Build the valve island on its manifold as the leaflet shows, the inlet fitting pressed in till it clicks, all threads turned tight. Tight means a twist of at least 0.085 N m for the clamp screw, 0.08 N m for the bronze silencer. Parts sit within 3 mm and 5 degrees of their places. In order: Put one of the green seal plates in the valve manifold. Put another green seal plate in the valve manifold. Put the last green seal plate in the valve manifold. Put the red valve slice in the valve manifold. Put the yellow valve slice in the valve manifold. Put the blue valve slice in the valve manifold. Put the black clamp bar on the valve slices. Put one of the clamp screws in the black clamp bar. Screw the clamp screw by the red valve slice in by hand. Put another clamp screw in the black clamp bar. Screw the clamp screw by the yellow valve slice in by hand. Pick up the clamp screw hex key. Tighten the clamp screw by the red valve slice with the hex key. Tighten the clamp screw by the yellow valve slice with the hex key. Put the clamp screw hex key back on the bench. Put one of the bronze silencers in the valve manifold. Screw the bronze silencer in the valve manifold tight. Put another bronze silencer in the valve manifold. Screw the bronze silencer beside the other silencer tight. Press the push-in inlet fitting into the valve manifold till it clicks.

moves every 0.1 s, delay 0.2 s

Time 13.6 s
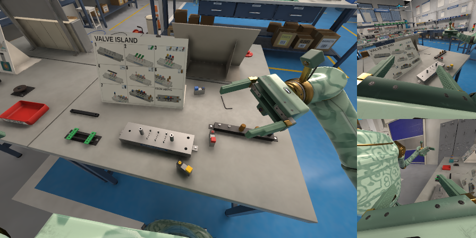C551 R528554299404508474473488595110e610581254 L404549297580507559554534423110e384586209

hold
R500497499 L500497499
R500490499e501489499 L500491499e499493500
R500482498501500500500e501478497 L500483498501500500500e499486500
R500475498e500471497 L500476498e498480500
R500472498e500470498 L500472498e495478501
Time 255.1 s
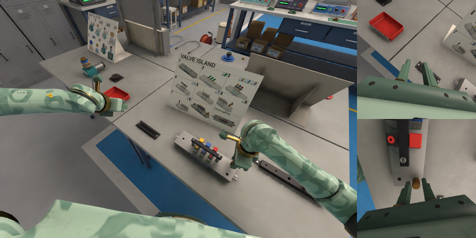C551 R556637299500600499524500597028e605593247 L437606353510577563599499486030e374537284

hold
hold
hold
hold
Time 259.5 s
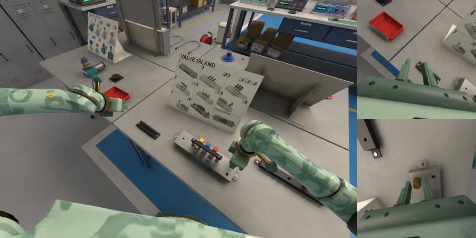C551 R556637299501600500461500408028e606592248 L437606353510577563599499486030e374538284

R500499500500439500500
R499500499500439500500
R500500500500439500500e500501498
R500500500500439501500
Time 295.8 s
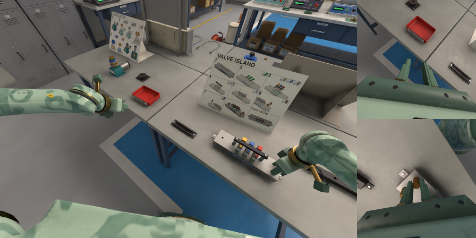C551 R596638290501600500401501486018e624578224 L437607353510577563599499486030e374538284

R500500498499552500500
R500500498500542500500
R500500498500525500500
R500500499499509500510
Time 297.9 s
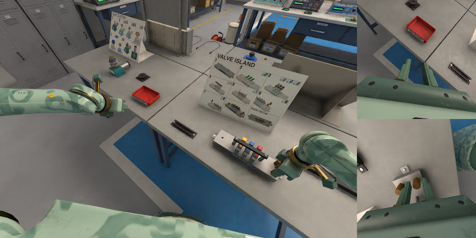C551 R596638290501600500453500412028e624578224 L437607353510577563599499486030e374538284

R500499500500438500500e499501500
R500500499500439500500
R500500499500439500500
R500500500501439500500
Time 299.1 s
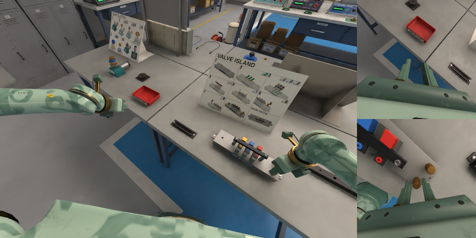C551 R596638290501600499586500551028e624578224 L437607353510577563599499486030e374538284

R500500500500491501472
hold
R500499499
hold
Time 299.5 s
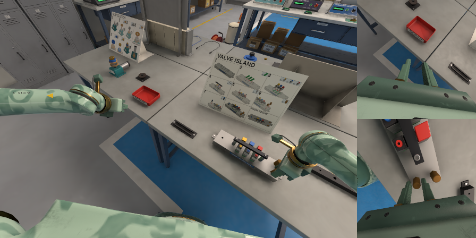C551 R596638290500600499573501569018e624578224 L437607353510577563599499486030e374538284

R500499499500500500500
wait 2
R500499500500524500500e499503499
R500499500500549500500
R500499500500561500500
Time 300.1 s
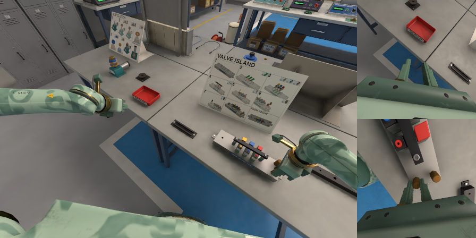C551 R596638290500600499586500550018e624578224 L437606353510577563599499486030e374537284

R500499500500561500500e500500499
R500499500500561499500
R500499500500561499500
R501499500500561500500e500500499
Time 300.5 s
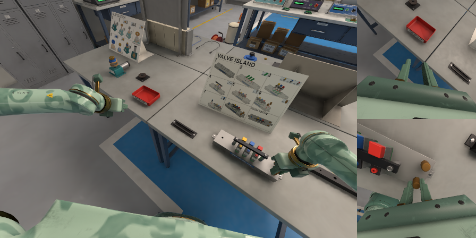C551 R596638290500600499597500476018e624578224 L437606353510577563599499486030e374538284

R501499500500561500500
R501499499500562500500
R501500499500561500500e500500500
R501500499500560500500
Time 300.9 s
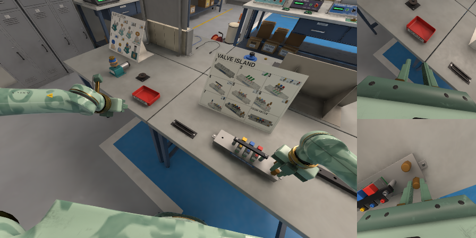C551 R596638290500600500533500405018e624578223 L437606353510577563599499486030e374538284

R501500499500562500500
R501500499499562500500e499501500
R501500499499561500500
R501500499499561500500
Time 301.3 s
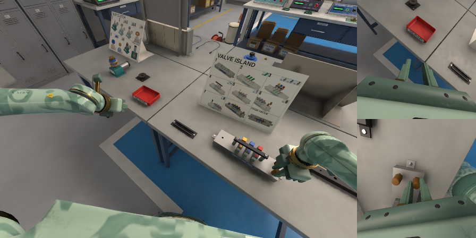C551 R596638290500600500448500415018e624578223 L437606353510577563599499486030e374538284

R501500499499562500500e500501500
R501500499499562500500
R501500499500561500500
R501500499500561500500e499500500
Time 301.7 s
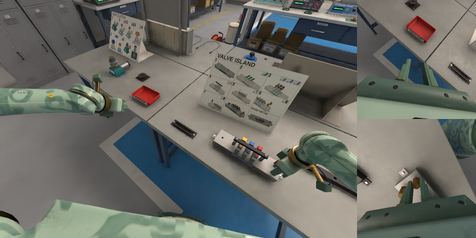C551 R596638290501600500403501476018e624578223 L437606353510577563599499486030e374537284

R501500499499560500500
R500500498500552500500
R500500499500545500500
R500500499500540500500e499502500
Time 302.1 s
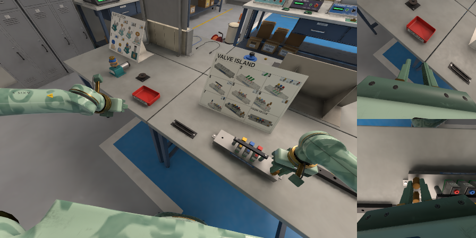C551 R596638290501600500417501556018e624578224 L437607353510577563599499486030e374538284

R500500499500541500500
R500500499500541500500
R501500499500541501500
R501500499500540501500e500501499
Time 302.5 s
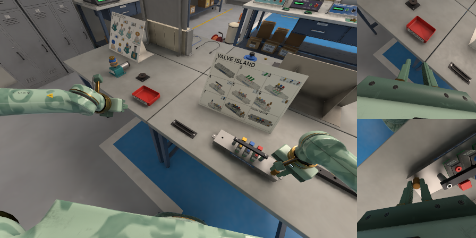C551 R596638290501600499468501595019e624578224 L437607353510577563599499486030e374538284

R500500499500539500500
R500500499499525500500
R500500499500510500500
hold
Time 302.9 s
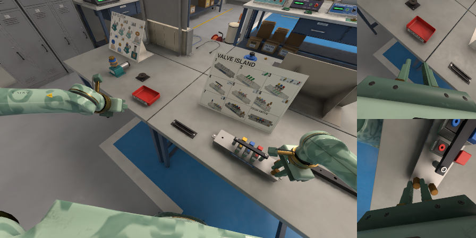C551 R596638290500600499511501599018e624578224 L437606353510577563599499486030e374537284

hold
R500500499500500500510
hold
hold
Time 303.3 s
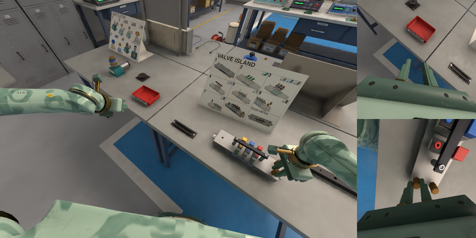C551 R596638290501600499511501599029e624578223 L437606353510577563599499486030e374537284

hold
R500497500
R501486500
R504474499500497500504
R518472495500483500500
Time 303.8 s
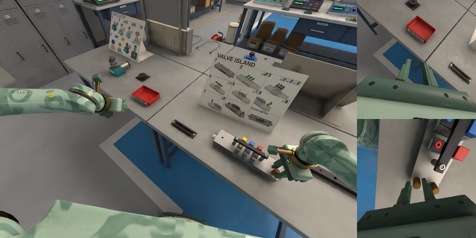C551 R596636290501600499512501599028e625577224 L437606353510577563599499486030e374537284

R536478490500468500500e515470482
R550488487500456500500e513469476
R557495485500450500500e511469476
R558499485500448499500
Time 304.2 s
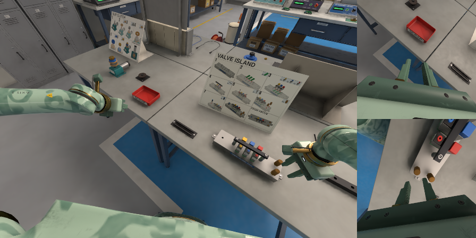C551 R609627286501600500472501596032e630565218 L437606353510577563599499486030e374538284

R558499486500448499500
R559499486500447499500e501489484
R559500485500447499500e497504486
R559500483499448499500e495512490
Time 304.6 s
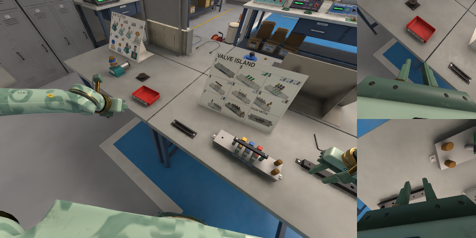C551 R630627281500600500420501560032e633556210 L437606353510577563599499486030e374537284

R559500484499448499500
R558500485500448499500
R557501485500448499500
R555502485500450499500
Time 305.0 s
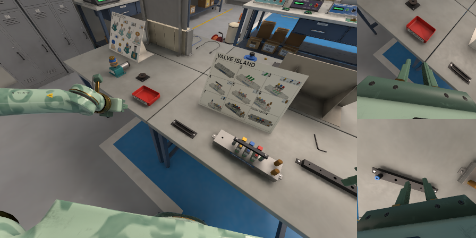C551 R655627274500600499401500488032e631560208 L437606353510577563599499486030e374538284

R551504486500454499500
R536509490500466498500
R519512495499481498500
R507509499499492499500
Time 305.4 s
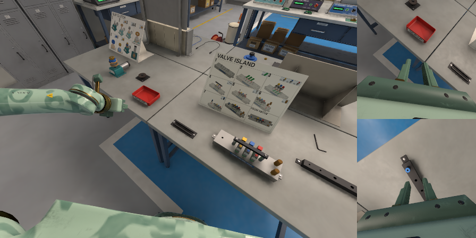C551 R678628268499600500433499426032e631564214 L437606353510577563599499486030e374538284

hold
hold
R500500500500500499500
hold
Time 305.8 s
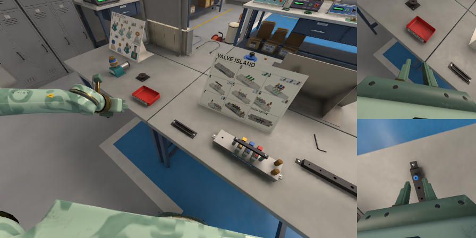C551 R679630268499600499438499421032e630565216 L437606353510577563599499486030e374538284

hold
R499500500
hold
R500504500
R501513500
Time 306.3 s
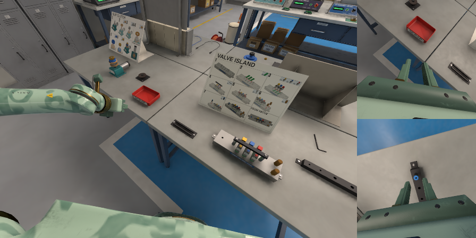C551 R679631268500600499438499421032e630565216 L437606353510577563599499486030e374538284

R502520500
R501522500
R501519500
R500515499
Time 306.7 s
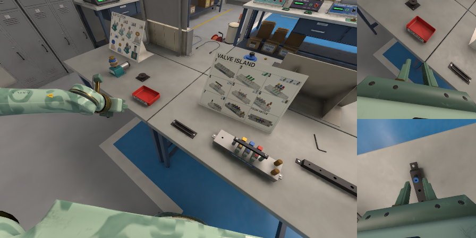C551 R680636268500600499438499421032e629569219 L437606353510577563599499486030e374538284

R500509499
hold
R500500500
hold
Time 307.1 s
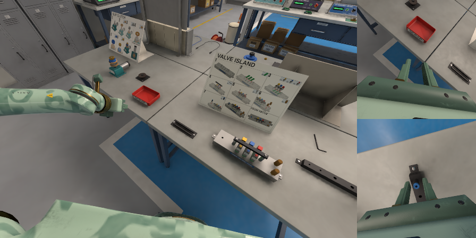C551 R680642268500600499439499421032e628571221 L437606353510577563599499486030e374538284

hold
R500500500500500500468
hold
hold
hold
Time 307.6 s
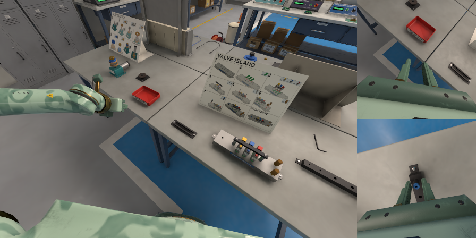C551 R680642268500600499439499421015e628571221 L437606353510577563599499486030e374538284

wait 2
R500492500
R500477500
R499462500
R498454500
R492452503500497501500e507478486
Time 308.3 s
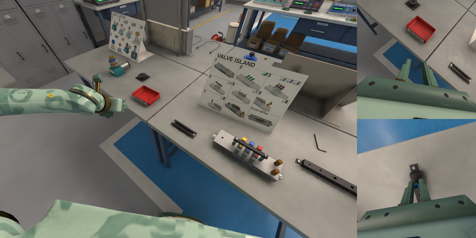C551 R680636268501600499438499421015e630567217 L437606353510577563599499486030e374538284

R481455509500493501500
R467467516500487501500
R453481522500482501500
R444493527500478501500
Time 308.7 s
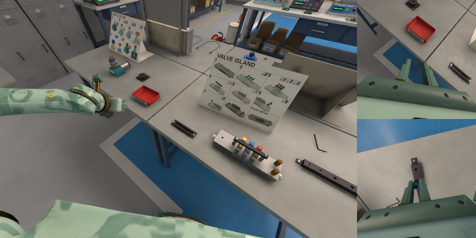C551 R673616272501600499446500416015e632559212 L437606353510577563599499486030e374538284

R441497529500477501500
R442499528500478501500e501501511
R441500528500478501500e499508516
R441500529500477501500e496515521
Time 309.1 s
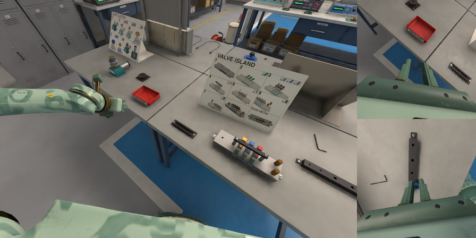C551 R653614282501600499471499404015e633558213 L437606353510577563599499486030e374538284

R441499529501477501500e493521526
R441500529501477501500e490524530
R441500529500477501500e488525535
R442499529500478501500e485523538
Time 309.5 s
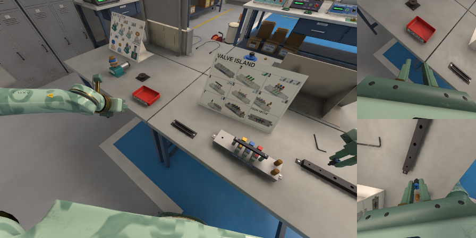C551 R629615294501600499503499400015e630566224 L437607353510577563599499486030e374538284

R442500529500477501500e482522540
R443499528501477500500e479519541
R442500528501478500500e476517542
R442499528500478500500e473514543
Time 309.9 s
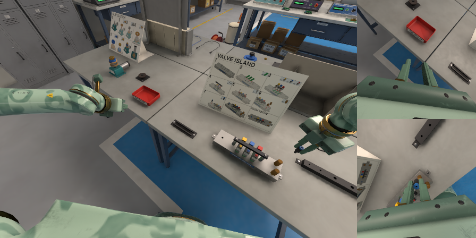C551 R605615306501600499536499407015e623574241 L437606353510577563599499486030e374538284

R443499528500478501500e469512543
R442499528501478501500e467508542
R442500528501478500500e467502541
R444502527501478500500
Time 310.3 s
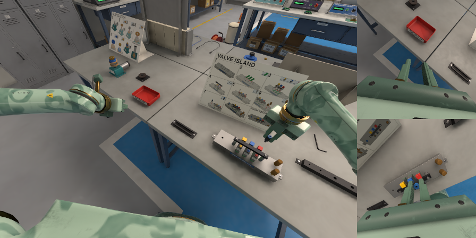C551 R581615318501600499564499423015e611579259 L437606353510577563599499486030e374537284

R447506526501479501500
R456516521501483501500
R472529513501489500500
R486536505501495500500
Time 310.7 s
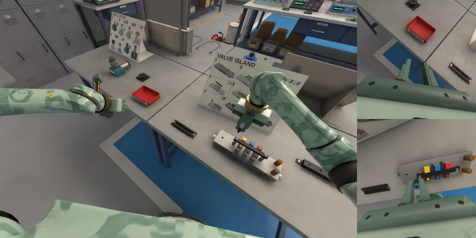C551 R558616330501600499584499446015e595581273 L437607353510577563599499486030e374538284

R496532501e484521490
R501522499e491515491
R502511499500500500500
hold
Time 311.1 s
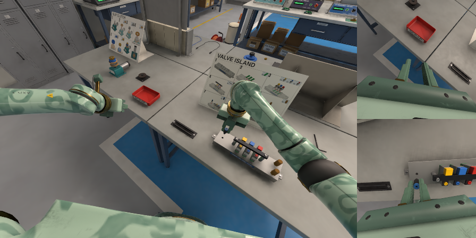C551 R552629333501600500588499453015e587589271 L437606353510577563599499486030e374538284

hold
hold
hold
R500504500
R501508500
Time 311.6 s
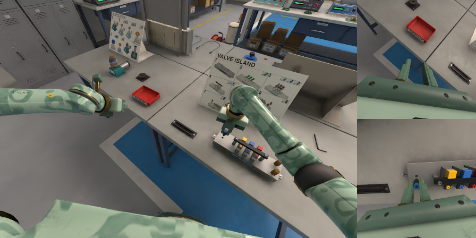C551 R553631332501600500588499453015e586589270 L437606353510577563599499486030e374538284

R501509500
R500509501
R500510501
R500510500
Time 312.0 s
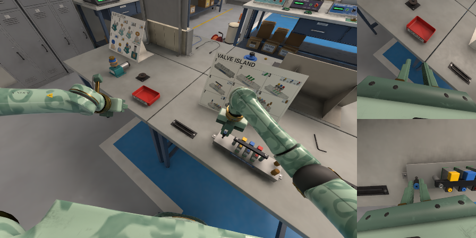C551 R553634333501600499588499453015e585591270 L437606353510577563599499486030e374537284

R500506499
R500502499501500500500
hold
hold
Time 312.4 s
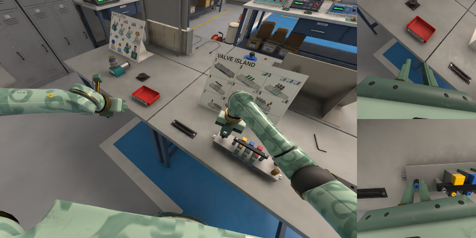C551 R553637333501600500588499453015e585592269 L437606353510577563599499486030e374537284

R500503500
R500507500
R500509500
R500508500
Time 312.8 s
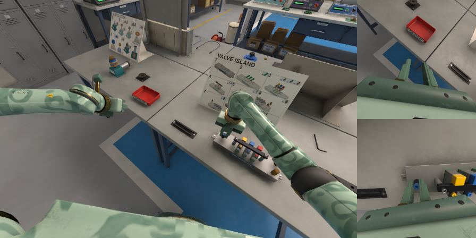C551 R553638333501600500588499453015e585592268 L437606353510577563599499486030e374537284

R500510500
R500514500
hold
hold
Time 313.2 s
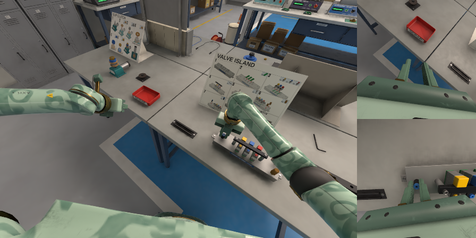C551 R553639334501600500588499453015e584592269 L437606353510577564599499486030e374538285

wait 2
R500508499
R500504500
R500500500
R500496500
